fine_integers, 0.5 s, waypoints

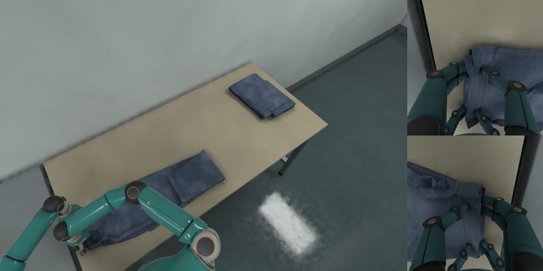R 442 163 21, 0 -2 -100, 2 100 -2, 26, tips 0 -22 146, 12 21 147, -12 20 147. L 565 157 20, 1 -5 -100, -1 -100 5, 22, tips 0 21 145, 12 -17 147, -12 -19 147. Base. Camera -5 -122 1195, 43 -35 -83, -59 -81 3
44182,16337,2093,275,31406,-337,2615,0,-2245,14571,1151,2126,14708,-1152,2033,14745,56521,15731,1998,30891,-90,98,2217,0,2095,14543,1151,-1725,14709,-1151,-1939,14707,0,0,0

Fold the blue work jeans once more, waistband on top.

44165,15617,1685,270,31446,-304,0,0,-1362,14545,1152,1141,14656,-1151,940,14637,56610,15105,1732,30946,-70,68,875,0,1780,14549,1152,-701,14636,-1151,-1035,14645,-1,-23,-1
